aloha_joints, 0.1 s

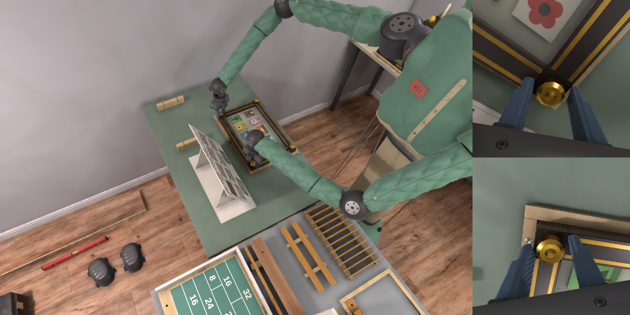R joints 64 76 -104 83 88 -50 -104, 607 -744 50, 0 0 -100, -92 -38 0, 39. L joints 43 -8 -77 71 40 -90 96, 612 -350 50, -1 0 -100, -38 92 0, 39. Torso joints 941. Base. Camera 1063 297 1267, -27 -49 -83, -88 47 1
[0.753, -0.145, -1.341, 1.240, 0.695, -1.576, 1.675, 0.36, 1.118, 1.325, -1.819, 1.447, 1.532, -0.870, -1.811, 0.35, 0.941, 0.000, 0.000, 0.000]

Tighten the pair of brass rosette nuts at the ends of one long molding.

[0.790, -0.137, -1.392, 1.239, 0.745, -1.546, 1.431, 0.17, 1.134, 1.323, -1.840, 1.445, 1.537, -0.865, -1.535, 0.17, 0.941, 0.000, 0.000, 0.000]
